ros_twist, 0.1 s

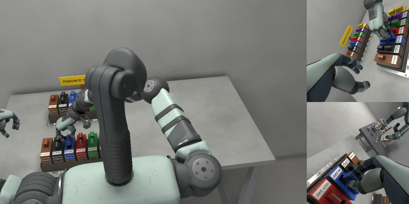R 469 198 986, 0 0 -100, 1 100 0, 12, tips 13 26 104, 20 50 105, 6 50 105, -9 36 47. L 453 384 1073, 0 -1 -100, -86 50 0, 30, tips 13 -18 105, 20 -60 105, 6 -60 105, -9 -34 56. Base. Camera -411 -7 1873, 76 -12 -64, -16 -99 0

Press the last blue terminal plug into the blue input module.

right_twist: {linear: {x: -0.002, y: 0.001, z: -0.013}, angular: {x: 0.00, y: 0.00, z: 0.00}}
right_gripper: {position: 0.000}
right_thumb: {thumb_x: 0.000, thumb_y: 0.000, thumb_z: 0.000}
right_index: {index_x: 0.000, index_y: 0.000, index_z: 0.000}
right_middle: {middle_x: 0.000, middle_y: 0.000, middle_z: 0.000}
right_ring: {ring_x: 0.000, ring_y: 0.000, ring_z: 0.000}
left_twist: {linear: {x: 0.001, y: -0.008, z: 0.003}, angular: {x: 0.00, y: 0.00, z: 0.00}}
left_gripper: {position: 0.030}
left_thumb: {thumb_x: 0.000, thumb_y: 0.000, thumb_z: 0.000}
left_index: {index_x: 0.000, index_y: 0.000, index_z: 0.000}
left_middle: {middle_x: 0.000, middle_y: 0.000, middle_z: 0.000}
left_ring: {ring_x: 0.000, ring_y: 0.000, ring_z: 0.000}
cmd_vel: {linear: {x: 0.000, y: 0.000}, angular: {z: 0.00}}
